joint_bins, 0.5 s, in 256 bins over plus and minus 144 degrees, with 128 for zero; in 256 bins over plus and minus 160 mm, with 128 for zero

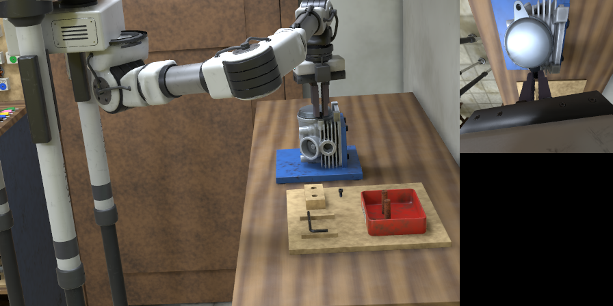R joints 40 98 -80 113 102 -96 -28, 662 136 161, 0 0 -100, 98 22 0, 9. Torso joints 651. Base. Camera 628 -1573 657, -10 94 -32, 99 8 -8

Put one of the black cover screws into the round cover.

128 128 128 128 128 128 128 37 128 128 128 128
